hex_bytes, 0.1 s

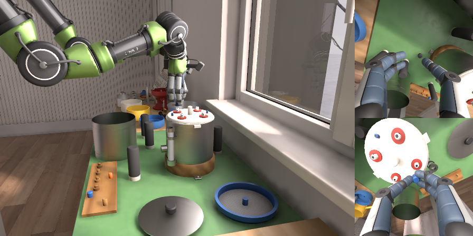R 0 198 843, -1 100 0, -28 0 -96, 4, tips 0 -10 145, 12 10 147, -12 12 146. L -3 250 1081, 0 100 0, 61 0 -79, 33, tips 0 25 146, 12 -25 146, -12 -25 147. Base. Camera 452, 0 29 96, 100 1 0

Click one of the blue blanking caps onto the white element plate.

8C675279E804805838FFF8008008008008008008008008008027FD801800800800BE2800800800800800800800800800800800800
